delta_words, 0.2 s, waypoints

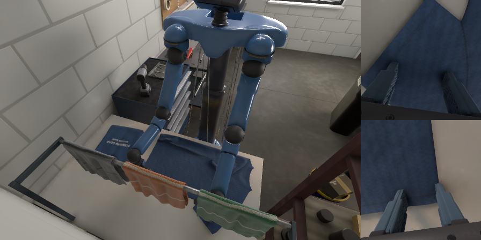R -271 1067 514, 0 100 0, -36 0 -93, 45. L 149 1067 283, 0 100 0, 36 0 93, 70. Base. Camera 1902, -1 74 68, 100 2 0

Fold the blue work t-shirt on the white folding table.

R down 4 L down 4 away 2 ccw 1 close 7 B499500500
